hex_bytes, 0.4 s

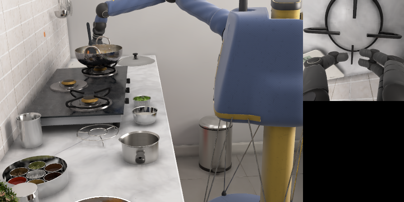R -389 600 2495, -26 96 12, -40 1 -92, 26, tips 0 -25 159, 15 24 160, -15 24 160. Base. Camera 658, -1 32 95, 100 4 0

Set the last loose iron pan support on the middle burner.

803805930800800800D3D800800800800800800800800800800800800
